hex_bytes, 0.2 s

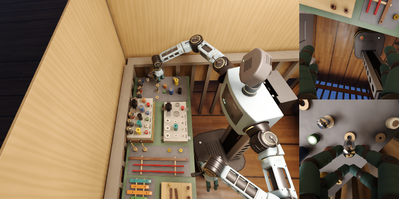R -76 1265 960, 0 100 0, -56 0 83, 15, tips 19 -16 131, 19 16 131, -19 6 127, -19 -6 127. L 168 1057 168, 0 100 0, -19 0 98, 112, tips 19 66 131, 19 -66 131, -19 -66 131, -19 66 131. Base. Camera 2176, -10 85 51, 99 12 0

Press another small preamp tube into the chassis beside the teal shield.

8586AB63E800800800FE4800800800800800800800800800800800800800800800800800800000800800800800800800800800800800800800800800800
